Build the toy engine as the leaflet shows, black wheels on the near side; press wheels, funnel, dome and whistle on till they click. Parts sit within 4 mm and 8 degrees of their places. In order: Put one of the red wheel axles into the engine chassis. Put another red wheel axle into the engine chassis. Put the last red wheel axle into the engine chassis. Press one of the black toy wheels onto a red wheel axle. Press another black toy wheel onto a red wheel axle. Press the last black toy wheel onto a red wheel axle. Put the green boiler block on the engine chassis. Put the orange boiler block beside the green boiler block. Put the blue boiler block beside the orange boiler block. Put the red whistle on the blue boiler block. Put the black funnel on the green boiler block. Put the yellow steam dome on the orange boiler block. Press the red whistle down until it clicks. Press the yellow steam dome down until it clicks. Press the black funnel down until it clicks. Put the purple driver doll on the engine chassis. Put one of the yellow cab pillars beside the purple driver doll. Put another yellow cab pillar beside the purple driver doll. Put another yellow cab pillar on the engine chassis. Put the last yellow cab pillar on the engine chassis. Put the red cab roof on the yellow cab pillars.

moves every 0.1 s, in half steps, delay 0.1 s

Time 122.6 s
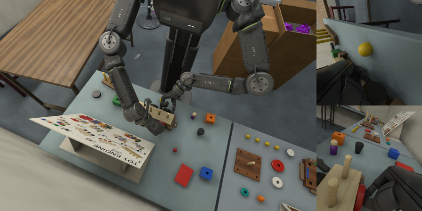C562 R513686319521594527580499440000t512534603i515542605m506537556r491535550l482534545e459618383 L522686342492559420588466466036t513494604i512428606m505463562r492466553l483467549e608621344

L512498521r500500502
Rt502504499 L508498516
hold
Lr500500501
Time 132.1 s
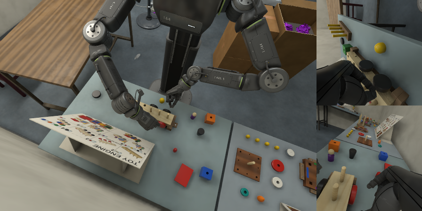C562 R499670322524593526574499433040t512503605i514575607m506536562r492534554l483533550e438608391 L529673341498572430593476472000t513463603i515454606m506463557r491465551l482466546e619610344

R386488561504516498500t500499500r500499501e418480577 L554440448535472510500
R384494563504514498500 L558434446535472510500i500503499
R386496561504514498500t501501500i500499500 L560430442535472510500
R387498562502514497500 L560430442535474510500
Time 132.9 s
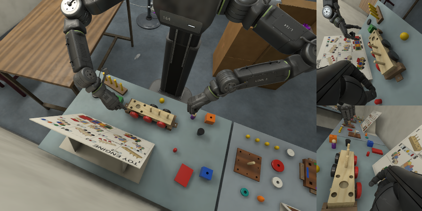C562 R459668343532592523560498420042t513501604i512576605m506536563r492533555l482533550e416604421 L550651322505595468600494499000t513463603i514454606m506463557r491465551l482466546e640587354

R387504559503514500500e478490565 L550456454536472511500
R388504561501514498500e483492562 L544464458534472512500
R388508561502516497500e486490554 L542474461535472510500
R393512557502516497500 L531484473527478510500
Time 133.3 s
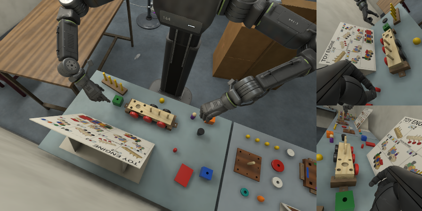C562 R441669353535591521553499415042t513501604i512576605m506536563r492533555l482533550e413602431 L558645315503599488599499513000t513463603i514454606m506463557r491465551l482466546e643585357

R401518553504516498500 L518492486
R419526545503516500500
R436536538503514500500
R459544527501510498500
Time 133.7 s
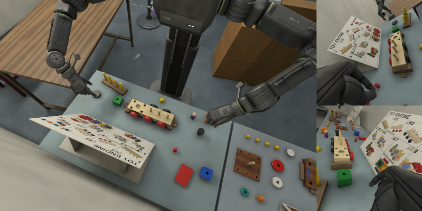C562 R423672362539590519544499410042t513501604i512576605m506536563r492533555l482533550e412602438 L561643312499600500597501523000t513463603i514454606m506463557r491465551l482466546e644584358

R478542517500506500500
R493532510500504500500
hold
hold
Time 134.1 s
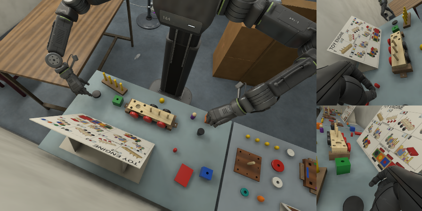C562 R418679366541590517540500408042t513501604i512576605m506536563r492533555l482533550e413605438 L561643312499600500597501523000t513463603i514454606m506463557r491465551l482466546e644584358

hold
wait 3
R503500502 L503500502
R504500501
L503500502
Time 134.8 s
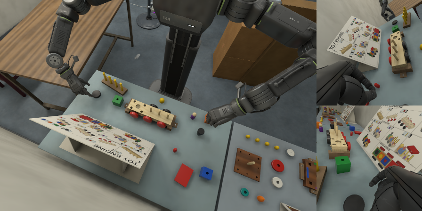C562 R418680366541590517539500408042t513501604i512576605m506536563r492533555l482533550e413605438 L562643312499600500597501523000t513463603i514454606m506463557r491465551l482466546e644584358

hold
hold
R505512503
R508524506
R511534508
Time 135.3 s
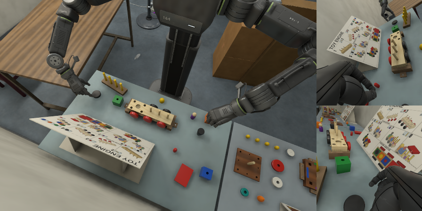C562 R418680366540590517539500408042t513501604i512576605m506536563r492533555l482533550e413606438 L562643312499600500597501523000t513463603i514454606m506463557r491465551l482466546e644584358

R513534506
R513536506
R513534506
R510530507
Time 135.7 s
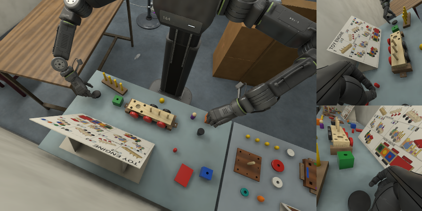C562 R420687367541590517539500408042t513501604i512576605m506536563r492533555l482533550e414609437 L562643312499600500597501523000t513463603i514454606m506463557r491465551l482466546e644584358

R508524506
R507514505
hold
hold
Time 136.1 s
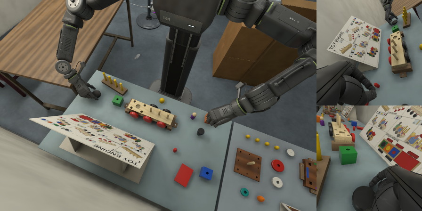C562 R422692367541590517539500408042t513501604i512576605m506536563r492533555l482533550e415612437 L562643312499600500597501523000t513463603i514454606m506463557r491465551l482466546e644584358

Rt499503500i500498500
Rt499505500i500495500
Rt500505500
Rt500504500i500495500
R502500501t500504500i500495500
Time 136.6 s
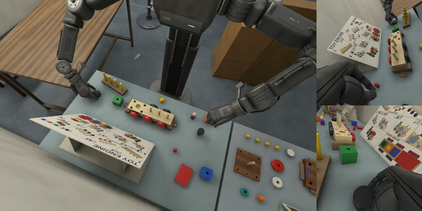C562 R422692367541590517539500408035t512506604i512571605m506536563r492533555l482533550e415612437 L562643312499600500597501523000t513463603i514454606m506463557r491465551l482466546e644584358

Rt500504500i500495500
Rt500504500i500495500
Rt500504500i500495500
Rt500505500i500495500
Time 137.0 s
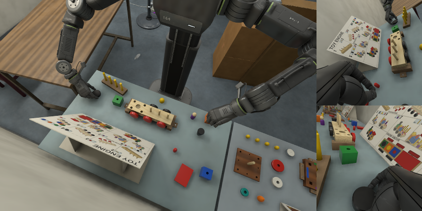C562 R422692367540590517539500408029t513509604i512566605m506536563r492533555l482533550e416612437 L562643312499600500597501523000t513463603i514454606m506463557r491465551l482466546e644584358

Rt500503500i500497500
Rt500510500i501491499m500500498r500501499l500500499
Rt501516498i502484497m500500497r500500497l500500498
R500498503t501519497i502482496
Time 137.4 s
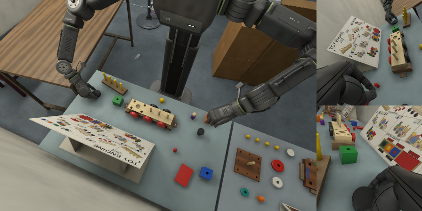C562 R422692367540590517539500408027t513511605i512564605m506537561r492534554l482533549e416612437 L562643312499600500597501523000t513463603i514454606m506463557r491465551l482466546e644584358

R502492501t501521496i502482496m500500497l501500498
R502484501t501517497i502485497m500500497r500500498l501500498
R506464499497496505500t500511499i501490499r500500498e487472511
R512446501493494510500t500509499i501492499m500500497r500500498l500500498e483460524
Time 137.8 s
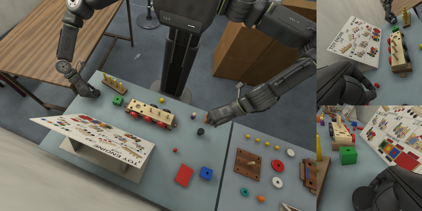C562 R422690367540590517539500408026t513512604i513564605m506537558r492533552l483533547e415611437 L562643312499600500597501523000t513463603i514454606m506463557r491465551l482466546e644584358

R523428502486488520500i501491499r500500498l500500498e477444535
R533422502481482526500m500500497r500500498
R544428500476480530500t500511499i501489498l500500498
R551440497475478531500t501513498i501487497r499501498 Lt500498499
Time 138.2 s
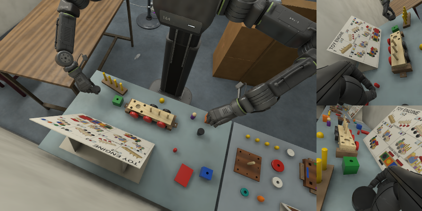C562 R427677367524596510548497413026t513512604i513564606m506537554r492533549l482533545e411600445 L562643312499600500597501523000t513463603i514454606m506463557r491465551l482466546e644584358

R557456496475478531500t501511499i501489498m500501499l500501499
R561468497477478533500t501509499i501491499m500501499
R566478497478478531500r500501499 Lt500497499
R571482497477478533500l500501500 L496500502501500498500
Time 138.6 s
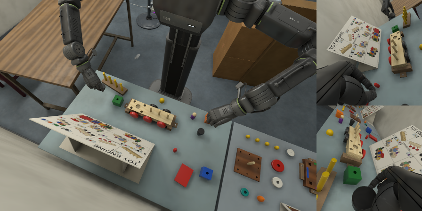C562 R435671366506600500559496419027t513512604i513564605m506537553r491534548l482534544e410596449 L562643312499600500597501523000t513464603i514454606m506463557r491465551l482466546e644584358

R574488496475478531500t500509499r500501500 L474510506503504500500
R574490496475478531500 L447520512507506500500
R574494496475476531500 L421530515509510501500
R574496496475476531500 L406536519510510500500e433512435
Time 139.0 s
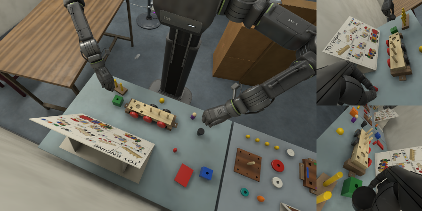C562 R449669364485597483571499430027t513512604i513564605m506538553r492535548l482535544e410596449 L554646313500600504598500520000t512463603i514454606m506463557r491465551l482466546e639586352

R575500494475478531500 L393542520512512501500e421514432
R574500496475478531500 L386544522512514501500
R574502496474478533500 L381548523513514502500
R572504495474478533500 L379550525513514502500
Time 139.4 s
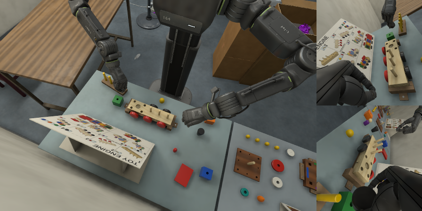C562 R462669362470589466580504441027t513512604i513564605m506538553r492535548l482535544e412603445 L534654317500599512599498511000t512463603i514454606m506463557r491465551l482466546e623589340

R572506495474478533500 L379550525513514502500
R570506495474478533500 L381550523513514502500e380544462
R568508497476478534500 L381550523513514502500e378544472
R566512497476478534500 L381552523513512502500e377548484
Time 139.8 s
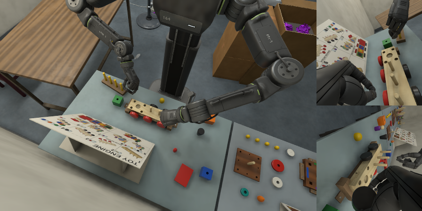C562 R474670361459575448586513451027t513512604i513564605m506538553r492535548l482535544e416613439 L512664321502598521600498502000t512463603i514454606m506463557r491465551l482466546e602597333

R560518498476478534500 L382554524513512502500e373556496
R556526498474478533500 L385558524510512503500e371560509
R548536498475478531500 L392558524510512503500e373560520
R542548500476480530500e536546481 L402556521510512503500e376556533
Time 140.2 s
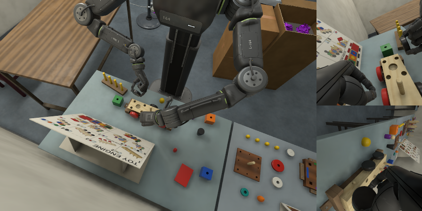C562 R483673359453558434588523458027t513512604i513564605m506538553r492535548l482535544e421621435 L494673325503596528600498495000t512463603i514454606m506463557r491465551l482466546e585605333

R532560500480482528500 L417552520509510501500e385550538
R521564498485486521500 L434550517506508502500e398540543
R511556498491492513500 L454546514503504502500
R506544499495496507500t501511499i501489498r500501499 L470538511503502502500
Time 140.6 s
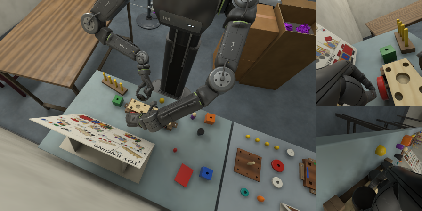C562 R488684358452542423587533464027t513512604i513564605m506538553r492535548l482535544e428630432 L478683329504594534599500488000t512463603i514454606m506463557r491465551l482466546e560615341

R504526501t501509499i501491499l500500499 L487524508
hold
hold
hold
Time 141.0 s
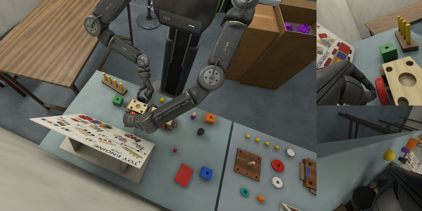C562 R488688358453541422587534465027t513512604i513564606m506538553r492536547l482535543e429632433 L476686329504594535599500488000t512463603i514454606m506463557r491465551l482466546e556617343

hold
L502498501
R501498498503500500500 L503498502
R501496496506498499500 L505498506
R502494494507498497500 L507496510
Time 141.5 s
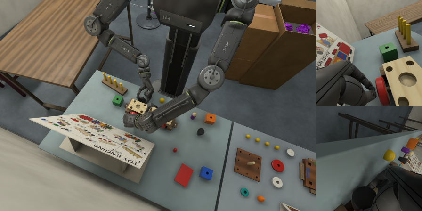C562 R488688358453541422587534465027t513512604i513564606m506538553r492536547l482535543e429632432 L476686329504594534599500488000t512463603i514454606m506463557r491465551l482466546e556617343

R502492494507498497500 L508496513
R502494494507498497500 L508496513
R501496496 L508498513i500504499
R499498494 L507498510
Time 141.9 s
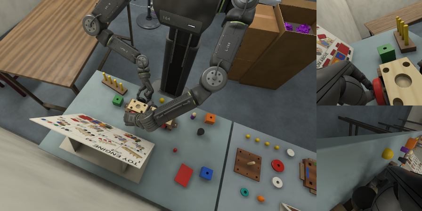C562 R488687357454545423588534467027t513512604i513564606m506538553r492536547l482535543e428630431 L477686331504594534599500488000t512463603i514454606m506463557r491465551l482466546e559617342

R499498494 L506498509
R497498493
R497498490 Lt501494499i501506498
R497498490t500510499i501490498 Lt502489497i502511496m500500499l500500499
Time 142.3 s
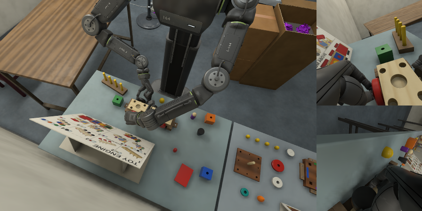C562 R488687356455546424589534468027t514512604i513564606m506538553r492536547l482535543e428629430 L478686332504594534599500488000t511463603i514454606m506463557r491465551l482466546e561617342

Rt500512499i501488498 Lt503485495i503515493m500500498r500500498l500500498
Rt499509499i500491498 L502498501t502487495i502513494
Ri500491499 Lt502493498i501508497m500500498
Lt502491497i501510496m500499498r500499498l500499498
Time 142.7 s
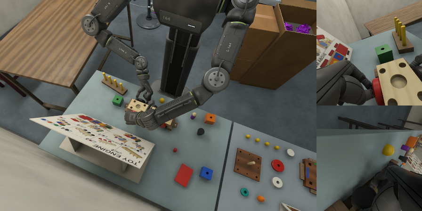C562 R487687354455546424588534468026t514512605i513564605m506538553r492536547l482535543e428629429 L478686332504594534599500488000t511461603i514455605m506463555r491465549l482466545e561617342

Rt500509499 Lt503489496i502512495
Lt502491497i501511496m500499498
Lt502493498i501509497m500500499
Li502510496
R501500498t500506499i501494499l500500501 Lt502494498i501508497
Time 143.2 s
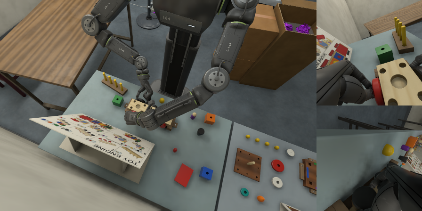C562 R487687354455546424588534468026t513512605i512564605m506538553r492536547l482535543e428629429 L478686332504594534599500488000t511462604i514454606m506462553r491464547l482465543e561617342

Rt500502500i500498500l500500501 Lm500500501l500500501
Rt500499500i500501500l500500499 Lr500500501
R502498501t500499500i500501500l500500499 Lt502494498i501507498m500500502
Rt500498500i500502500 Ll501501501
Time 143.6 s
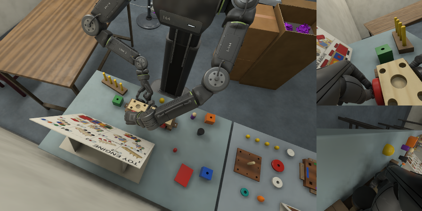C562 R487687354455546424588534468029t513511604i512566606m506538553r492536547l481535542e428629429 L478686332504594534599500488000t511462604i514454606m506462554r491464548l481465544e561617342

Rt500497500i500502500
Rt500494500i500507500m500500501r500499501l500500501 Li501508497r500500501
Rt499493500i500506500m500499505r500500503l501499504 Lt503492497i502509496r500501500
Rm500499506r500499503l501499503 Lt503491497i502511496m500500499r500500499l500499499
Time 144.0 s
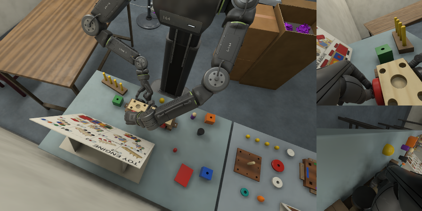C562 R487687354455546424588534468036t513506605i512572606m506537555r492535548l481535544e428629429 L478686332504594534599500488000t511462604i514454606m506462555r492465549l482466544e561617342

Rt499496500i501501500m500499506r500497504l501499505 Lt503490496i502512496
Rm500500505r500498505 Lt502491497i501510497m500500498
R503500510t499499500 Lt502495498i501507497m500500499
R506500516t499500500 Lt502494498i501508497
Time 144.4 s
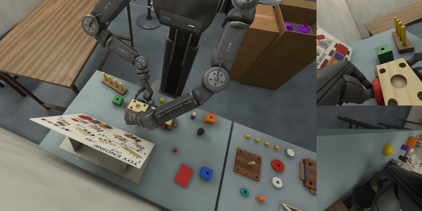C562 R487687355455546424588534468040t512502605i513573606m506536562r492533554l482533548e428629429 L478686332504594534599500488000t511462604i514455606m506462553r492464548l482465543e561617342

R507500522t500503500l500500501 Lt503492497i502510496
R505498523t501504500r500500501 Lt503490496i502511496
R504498518 Lt503489495i502512495
Rt500502500 Lt502490497i501511496r500499499
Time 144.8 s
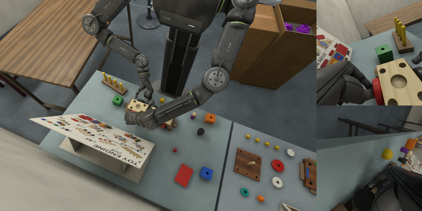C562 R488687358455546424588534468036t513505605i513573606m506537562r492533555l482533549e428630432 L478686332504594534599500488000t511462604i514455606m506462553r492464548l482465543e561617342

R503500502 Lt502489496i502512495l500500499
Rt500502500i500499500l500499501 Lt503488496i502513495m500500499
Rt500504500i500496500 Lt503487495i502514494
Rt500504500
Rt500504500i500496500
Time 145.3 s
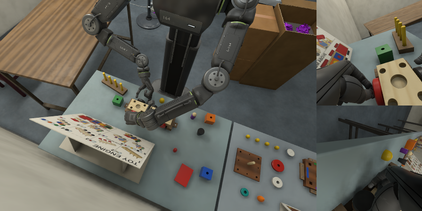C562 R488687358455546424588534468033t513508605i513570606m506537562r492533555l482533550e428630432 L478686332504594534599500488000t510461604i514455606m506462553r492464547l481465543e561617342

Rt500504500i500496500 Lt504491497i502510496m500500499r500500499
Rt500504500i500495500 Lt503498499i501504499m500500501r499500500
Rt500504500i500495500 Li501503499m500500502r500501502l501501502
Rt500504500i500495500 Lm500501503r500501503
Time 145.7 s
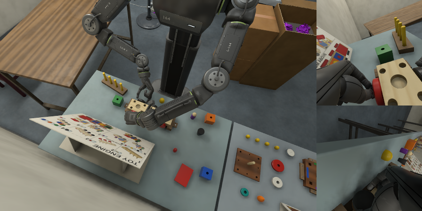C562 R488687358455546424588534468027t513512605i513566606m506537562r492533555l482532550e428630432 L478686332504594534599500488000t511462604i514455606m506462552r492464546l481465542e561617342

Rt500504500i500494500 Lm500501503r500501503l501501503
Rt500504500i500494500 Lt502493497i501508497
Rt500504500i500494500 Lt502495498i501506498
Rt500504500i500494500
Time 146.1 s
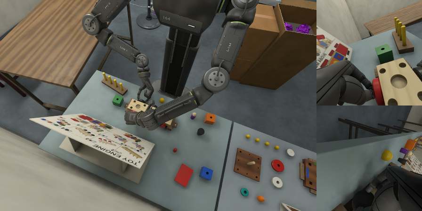C562 R488687358455546424588534468019t513517605i513559606m506537562r492533555l482532550e428630432 L478686332504594534599500488000t511463604i514455606m506463556r491465550l482466545e561617342

Rt500504500i500494500 Lt502493498i501507497m500500499r500500499l500500499
Rt500505500i500493500 Lt502494499i501506498
Rt500505500i501493500
Rt500499500i501493500 Li500506498
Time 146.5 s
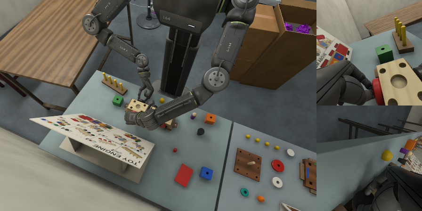C562 R488687358455546424588534468011t513521605i513552606m506537562r492533555l482532550e428630432 L478686332504594534599500488000t511463604i515455605m506463555r491465549l482466545e561617342

Ri501493500
Rt499502499i500494499
Rt500509498i501494497l501500499
Rt500513497i501492496m500500498r500500498l501500498 Lt502493497i501508497
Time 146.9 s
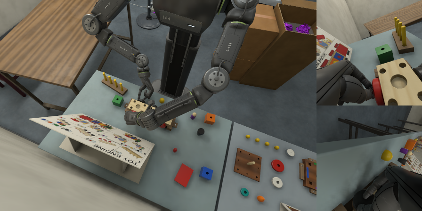C562 R488687358455546424588534468007t513521605i514544605m506537562r492533555l482532550e428630432 L478686332504594534599500488000t511462604i514454606m506463555r491465549l482466545e561617342

Rt500511498i501495498m500500497 Lt503491497i502510497m500499499r500500499l500499499
Rr500500497l500500498 Lt502493497i501508497r500499499
Ri500499500m500500497l500500498 Lt502495498i501507498
Rt501505499i501496499m500500497r500500498 Ll501500500
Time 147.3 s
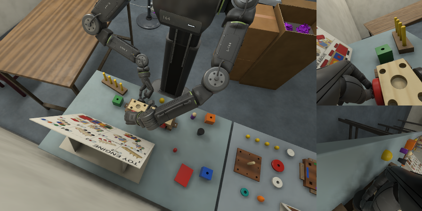C562 R488687358455546424588534468000t513529603i515539604m506537559r492533553l482533548e428630432 L478686332504594534599500488000t511462604i514455606m506462554r491464548l482465544e561617342

Rt500501501i499503501m500500503r500501503l500500503 Lm500500501r500500501
Rt500502501l500500503 Lr500501501l500500501
Rt500503501
Rt500504501i500501501r500500501
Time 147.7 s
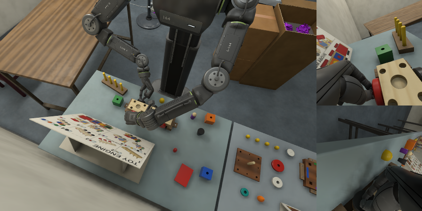C562 R488687358455546424588534468000t513530604i514542605m506536561r492534555l482532550e428630432 L478686332504594534599500488000t511463604i514455606m506462555r492465549l482465544e561617342

Rt500505500
R500500497t500505499 L502498501
R497500493t500508498i501494498
R497500490t501512495i502488495m500500498r500500498l500500498 L503498502
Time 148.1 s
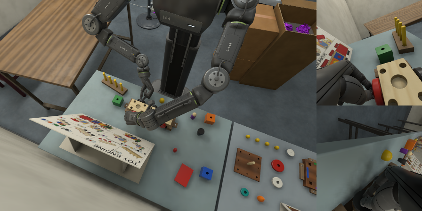C562 R488687358455546424588534468000t513533605i514543606m506537562r492534555l482533550e428630432 L478686332504594534599500488000t511463604i514455606m506462555r492465549l482465545e561617342

R497500490t501515494i503485493m500500497l501500498 L504500505t503493498
R499500492r500500497 L504500508t503492498i501509497
Rt500511496i502489496m500500497l501501498 Lt503491497i502510496m500500499r500499499l501500499
Rt500509496i502491496m500500497r500500498l501500498 Lt504490496i502512495m500500498r500499498
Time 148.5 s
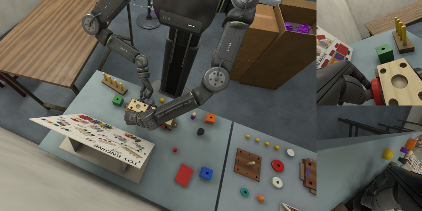C562 R488687357455546424588534468000t514535604i514542605m506537559r492534553l483533548e428630431 L478686332504594534599500488000t510462604i513454606m506462555r492465549l482465545e561617342

Rt500512495i502488495r500500498l500500498 Lt504489496i502514495
Rt500513494i502488494m500500497r500500498l500500498 Lt504488495i503515494l500500499
Rt499508497i499496498r500500498
Rr500501499l500501499
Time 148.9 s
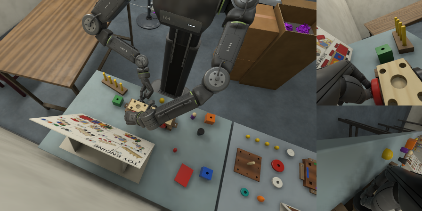C562 R488687357455546424588534468000t514534604i519539604m506537556r492534551l483533546e428630431 L478686332504594534599500488000t510460603i514454606m506462553r492464548l482465544e561617342

R497500490t499509496i498495497
R495500487t500513495i501489495m500501499r499501499l500501499 L507502515t503490496
R494502481t500512495i502489495r499501498 L509502519m500500499
R492504477i500490495m500501499l500501499 L509504521l500499500
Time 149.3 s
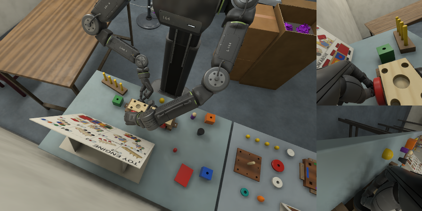C562 R488687357455547424588534468000t514534603i517542605m506537555r492535550l482534545e428630431 L478686332503594534599500489000t511459603i517454606m506462553r492464547l482465543e561617341

R491504474i496493496m500500499l500501499 L508506523
Rt497507496r500501499l500501499
Ri494491496m500500499r500501499 Lt502498499i498508497m500500499r500499498l500500499
Rt495503498r500501499 Lt502500500i498506498m500500501r499500500l500501500
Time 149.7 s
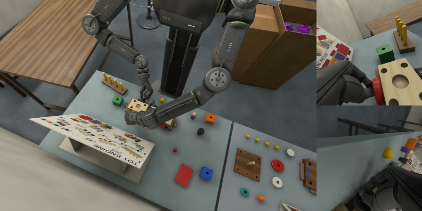C562 R488687357455547424589534469000t517541600i522544605m506538553r491536548l482535543e428630431 L478686332503594533599501490000t511459603i516454606m506462552r492464547l482464543e562617341

Rt496504498i495489495 L507504517m500501503r500501502l501501501
Rt497506499i496488495 Lt503495498i502510496m500501504r500501503l501501503
R493496485i496488495 Lt504489496i503516493m500500502l501500501
R496496492t497507499i495488495 L503504510i503517493m500500499r500500499
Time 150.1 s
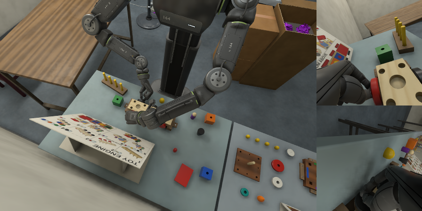C562 R488688356455547424589534469000t517540600i522543605m506538553r491536547l482535543e428629430 L478686333503594533599501489000t509460603i513452606m506463555r492465549l482466544e562617341

R500496500 L501502506r500499498l500499499
R504496505t497506499i493488495 L500500500m500500498
R507494510t498507498i493488495 L498498496l500500499
R510492514t499507498 L497494490t505490496l500500499
